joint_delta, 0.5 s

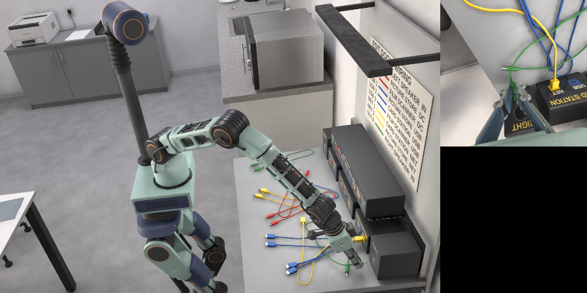R joints 40 58 8 77 19 26 -52, 631 -344 55, 42 0 -91, 1 100 1, 11. Torso joints 397. Base. Camera 313 -1231 1160, -6 83 -55, 99 -2 -13

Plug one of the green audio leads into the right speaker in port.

R480523487454493520517489
